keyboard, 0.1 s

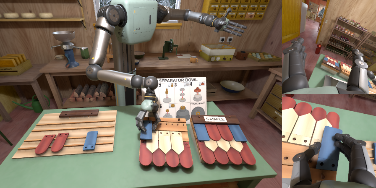R 38 537 518, -7 81 -59, -95 -23 -20, 36, tips 0 -31 145, 23 24 145, 0 23 145, -23 37 147. L 550 112 920, 20 7 -98, -93 -30 -21, 126, tips 0 76 145, 23 -74 147, 0 -74 147, -23 -74 147. Base. Camera 654, 0 54 84, 100 0 0

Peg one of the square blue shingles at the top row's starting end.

R> f1 x14 thumb 0 -3 1 index 0 1 0 middle 0 1 0 ring 0 1 0
